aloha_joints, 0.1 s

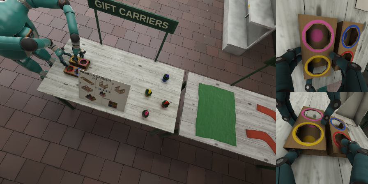R joints 117 14 -118 110 -134 90 33, 473 -8 40, 79 -20 -58, 4 -93 38, 102, tips 0 -60 145, 12 59 147, -12 59 147. L joints 104 43 -94 80 -70 55 -37, 549 25 59, 1 -33 -95, 1 -95 33, 71, tips 0 28 147, 12 -60 146, -12 -60 146. Torso joints 447. Base. Camera 1196 -585 1240, 0 39 -92, 95 30 12
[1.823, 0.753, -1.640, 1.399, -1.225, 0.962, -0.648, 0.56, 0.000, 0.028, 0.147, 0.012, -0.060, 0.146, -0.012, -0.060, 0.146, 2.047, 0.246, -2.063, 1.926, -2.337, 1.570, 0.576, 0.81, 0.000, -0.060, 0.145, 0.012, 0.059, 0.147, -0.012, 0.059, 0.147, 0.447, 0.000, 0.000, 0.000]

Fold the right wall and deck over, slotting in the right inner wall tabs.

[1.822, 0.743, -1.640, 1.386, -1.226, 0.959, -0.651, 0.44, 0.000, 0.015, 0.143, 0.012, -0.051, 0.147, -0.012, -0.051, 0.147, 2.037, 0.246, -2.072, 1.918, -2.343, 1.547, 0.566, 0.81, 0.000, -0.067, 0.144, 0.012, 0.059, 0.146, -0.012, 0.046, 0.148, 0.446, 0.000, 0.000, 0.000]
